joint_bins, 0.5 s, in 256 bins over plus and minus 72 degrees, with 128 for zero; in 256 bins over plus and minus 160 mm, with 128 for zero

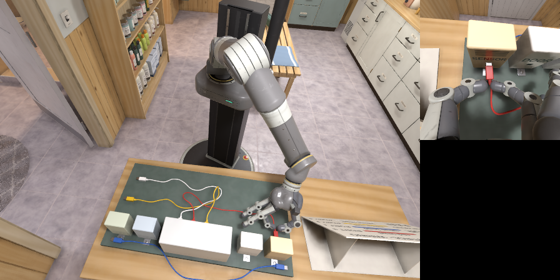R joints -30 59 35 106 87 -59 47, 494 471 56, 59 10 -80, 30 -95 10, 4, tips 0 -17 158, 30 121 160, 0 11 160, -30 120 161. Torso joints 843. Base. Camera 850 355 886, -56 -28 -78, -49 87 4

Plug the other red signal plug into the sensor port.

129 129 130 126 128 127 126 0 128 128 128 128 119 134 128 128 128 128 118 134 127 128 128 128
